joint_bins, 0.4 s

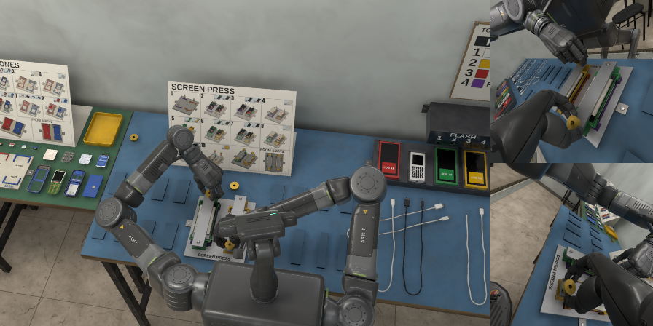R joints 120 4 -97 122 75 -48 55, 265 155 69, 0 0 -100, 26 97 0, 25, tips 8 24 124, 25 62 125, 6 66 125, -10 42 56, -22 42 51. L joints 83 55 -60 92 119 -101 -76, 436 254 70, 0 0 -100, 50 87 0, 23, tips 21 -28 124, 24 -64 125, 6 -68 125, -10 -43 56, -22 -42 51. Torso joints 200. Base. Camera -490 -128 1635, 55 15 -82, 18 -98 -6

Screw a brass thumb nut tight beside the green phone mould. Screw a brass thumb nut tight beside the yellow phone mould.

138 131 134 120 151 129 111 111 132 123 128 127 137 129 128 134 128 128 127 132 128 127 130 138 132 132 114 133 111 122 114 125 136 128 128 119 128 128 123 128 128 130 132 128 129 132 128 128 128 128
